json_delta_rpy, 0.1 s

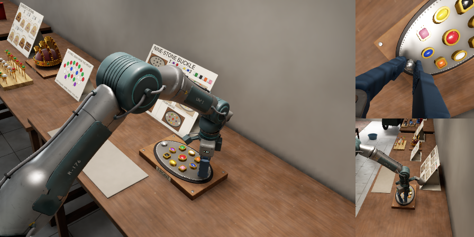R 681 -83 52, 1 1 -100, 90 44 1, 21. Base. Camera -77 -452 785, 71 46 -54, 58 -81 7

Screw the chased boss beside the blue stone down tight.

{"arm": {"position": {"x": 0.3, "y": -2.2, "z": 0.0}, "rotation": {"roll": 0.1, "pitch": 0.0, "yaw": -11.4}, "grip": 0.18}}
